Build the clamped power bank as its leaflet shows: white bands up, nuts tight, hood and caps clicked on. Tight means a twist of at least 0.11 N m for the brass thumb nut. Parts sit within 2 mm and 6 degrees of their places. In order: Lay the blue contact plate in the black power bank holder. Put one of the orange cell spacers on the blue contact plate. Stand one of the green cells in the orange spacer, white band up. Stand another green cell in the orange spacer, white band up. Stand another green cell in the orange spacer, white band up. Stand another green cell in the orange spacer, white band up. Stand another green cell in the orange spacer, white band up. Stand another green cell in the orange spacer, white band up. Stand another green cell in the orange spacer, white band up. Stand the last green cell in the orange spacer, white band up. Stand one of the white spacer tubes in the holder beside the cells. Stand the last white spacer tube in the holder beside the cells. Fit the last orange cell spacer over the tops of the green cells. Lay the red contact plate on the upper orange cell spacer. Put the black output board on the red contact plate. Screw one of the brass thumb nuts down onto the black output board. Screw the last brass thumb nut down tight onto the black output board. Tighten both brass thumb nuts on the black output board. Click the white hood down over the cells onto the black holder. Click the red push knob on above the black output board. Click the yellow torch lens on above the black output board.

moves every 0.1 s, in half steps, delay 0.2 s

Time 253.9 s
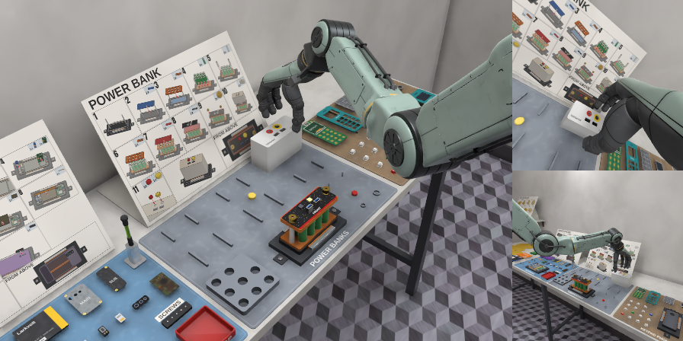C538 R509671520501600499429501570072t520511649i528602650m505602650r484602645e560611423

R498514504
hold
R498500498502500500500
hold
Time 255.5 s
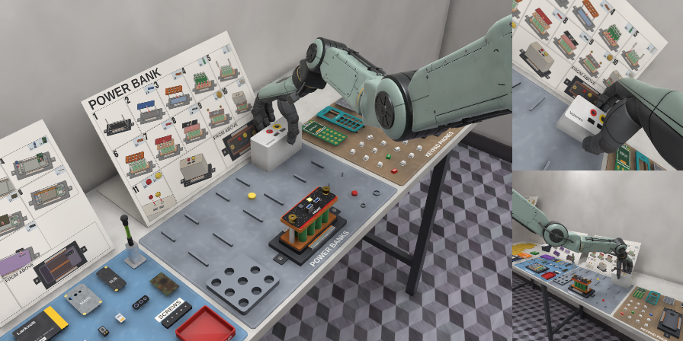C538 R508686524500600500425500567071t520511649i528601650m505601650r484602645e558605428

hold
Rt500501500i500499500m500498500r500498500
Rt500505500i500496500m500495500r500495500
Rm500495500r500495500
Rt500504500i500495500m500495500r500495500
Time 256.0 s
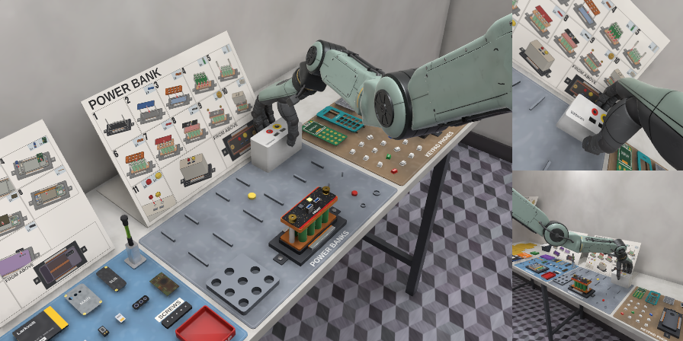C538 R508686524500600500425500567069t520512649i528600650m505599650r484600645e558605428

Rt500504500i500495500m500495500r500495500
Rt500504500i500495500m500495500r500495500
Rt500504500i500495500m500495500r500495500
Rt500499500i500494500m500499500r500495500
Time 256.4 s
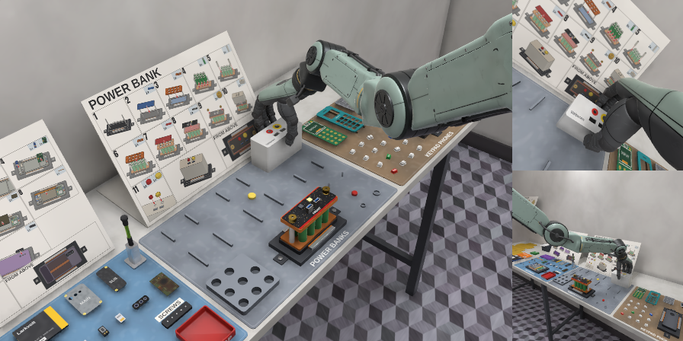C538 R508686524500600500425500567058t520517649i528595650m505594650r484594645e558605428

Ri500494500m500501500r500495500
Rt500514498i499494499m500496499r500498500
Rt502531494i499488497m500492498r500497499
Rt503542489i499481495m500488497r500495499
